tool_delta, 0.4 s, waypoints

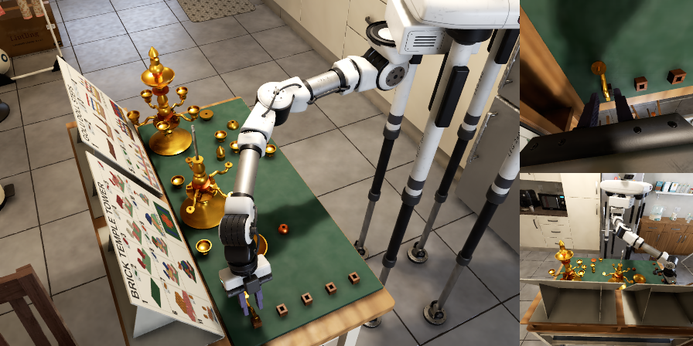R -30 996 547, 13 95 -28, 90 0 43, 27. Base. Camera 1058, -1 71 71, 100 1 0

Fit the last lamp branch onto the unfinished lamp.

R504500516500500500473 B500500500
